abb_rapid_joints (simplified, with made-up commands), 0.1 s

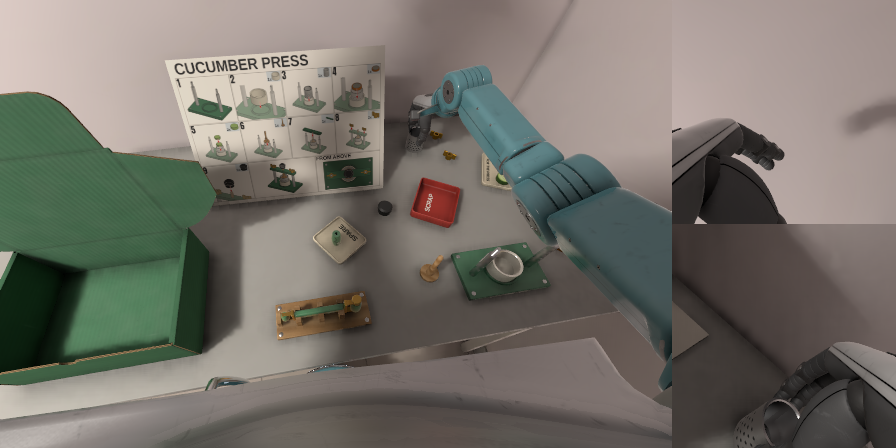R joints 59 19 -32 45 31 -53 8, 686 -289 47, 0 0 -100, 100 1 0, 39, tips 16 19 124, 21 73 126, 4 74 125. L joints 111 12 -45 78 47 -94 35, 580 61 601, 42 -11 -90, -87 22 -44, 96, tips 15 12 123, 21 -106 124, 4 -106 125. Torso joints 339. Base. Camera 125 -8 560, 52 -6 -85, -12 -99 0
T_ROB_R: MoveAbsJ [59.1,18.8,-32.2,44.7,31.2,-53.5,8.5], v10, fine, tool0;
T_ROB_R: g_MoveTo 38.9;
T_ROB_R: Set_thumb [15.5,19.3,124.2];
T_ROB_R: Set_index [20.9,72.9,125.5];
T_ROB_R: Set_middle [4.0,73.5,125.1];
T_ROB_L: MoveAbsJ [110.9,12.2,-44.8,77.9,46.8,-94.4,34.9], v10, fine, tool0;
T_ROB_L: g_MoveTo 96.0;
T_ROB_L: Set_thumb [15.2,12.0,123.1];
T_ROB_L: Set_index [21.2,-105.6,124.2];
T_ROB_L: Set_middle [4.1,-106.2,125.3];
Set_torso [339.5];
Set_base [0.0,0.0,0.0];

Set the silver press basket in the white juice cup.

T_ROB_R: MoveAbsJ [58.6,20.3,-31.9,49.2,31.3,-56.7,9.5], v200, fine, tool0;
T_ROB_R: g_MoveTo 24.0;
T_ROB_R: Set_thumb [16.4,37.8,120.3];
T_ROB_R: Set_index [20.9,59.8,122.5];
T_ROB_R: Set_middle [4.1,65.5,123.3];
T_ROB_L: MoveAbsJ [111.0,12.2,-44.8,78.0,46.8,-94.4,34.9], v10, fine, tool0;
Set_base [0.0,-0.2,0.0];
